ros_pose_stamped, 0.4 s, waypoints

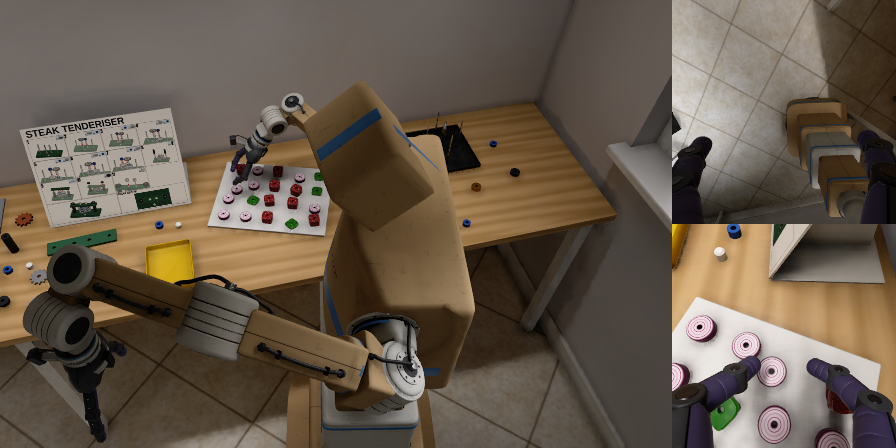R 397 -595 72, 57 13 -81, 21 -98 0, 41, tips 0 -29 146, 0 28 147. L 483 256 421, 0 0 -100, 0 -100 0, 126, tips 0 75 146, 0 -74 147. Base. Camera 124 649 1336, -2 -64 -77, -100 2 1
right_pose: {position: {x: 0.3969, y: -0.5951, z: 0.0719}, orientation: {x: -0.946, y: -0.102, z: -0.305, w: 0.034}}
right_gripper: {position: 0.0407}
right_thumb: {thumb_x: 0.0000, thumb_y: -0.0290, thumb_z: 0.1459}
right_index: {index_x: 0.0000, index_y: 0.0283, index_z: 0.1468}
left_pose: {position: {x: 0.4827, y: 0.2564, z: 0.4213}, orientation: {x: -1.000, y: 0.000, z: 0.002, w: 0.001}}
left_gripper: {position: 0.1261}
left_thumb: {thumb_x: 0.0000, thumb_y: 0.0745, thumb_z: 0.1460}
left_index: {index_x: 0.0000, index_y: -0.0741, index_z: 0.1465}
base: {forward: 0.0000, left: 0.0000, turn_left: 0.000}

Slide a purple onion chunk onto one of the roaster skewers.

right_pose: {position: {x: 0.3919, y: -0.5818, z: 0.0232}, orientation: {x: -0.946, y: -0.102, z: -0.306, w: 0.032}}
right_gripper: {position: 0.0409}
right_thumb: {thumb_x: 0.0000, thumb_y: -0.0290, thumb_z: 0.1465}
right_index: {index_x: 0.0000, index_y: 0.0286, index_z: 0.1469}
left_pose: {position: {x: 0.4826, y: 0.2566, z: 0.4214}, orientation: {x: -1.000, y: 0.000, z: 0.002, w: 0.001}}
base: {forward: 0.0000, left: -0.0001, turn_left: 0.000}
